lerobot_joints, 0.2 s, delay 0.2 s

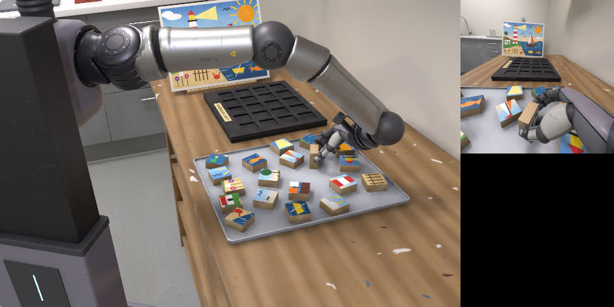R joints 126 75 -36 52 -138 89 93, 254 -521 40, -8 70 -71, 99 12 0, 43, tips 13 12 105, 20 69 106, 5 68 105, -9 34 55. Torso joints 749. Base. Camera -721 -599 610, 83 25 -51, 26 -96 -5
{"j1.pos": 126.1, "j2.pos": 75.0, "j3.pos": -36.4, "j4.pos": 51.8, "j5.pos": -138.5, "j6.pos": 89.4, "j7.pos": 93.5, "grip.pos": 53, "thumb_x.pos": 12.7, "thumb_y.pos": 12.5, "thumb_z.pos": 105.0, "index_x.pos": 19.8, "index_y.pos": 68.6, "index_z.pos": 105.6, "middle_x.pos": 5.1, "middle_y.pos": 67.6, "middle_z.pos": 105.4, "ring_x.pos": -8.5, "ring_y.pos": 33.6, "ring_z.pos": 55.3, "t1.pos": 749.5, "forward.pos": 0.0, "left.pos": 0.0, "turn_left.pos": 0.0}

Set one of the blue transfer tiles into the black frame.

{"j1.pos": 129.4, "j2.pos": 72.3, "j3.pos": -42.6, "j4.pos": 53.9, "j5.pos": -135.5, "j6.pos": 90.6, "j7.pos": 92.6, "grip.pos": 29, "thumb_x.pos": 15.7, "thumb_y.pos": 43.4, "thumb_z.pos": 95.0, "index_x.pos": 18.9, "index_y.pos": 52.3, "index_z.pos": 102.7, "middle_x.pos": 5.1, "middle_y.pos": 52.2, "middle_z.pos": 100.6, "ring_x.pos": -8.5, "ring_y.pos": 33.6, "ring_z.pos": 53.3, "t1.pos": 749.5, "forward.pos": 0.0, "left.pos": 0.0, "turn_left.pos": 0.0}
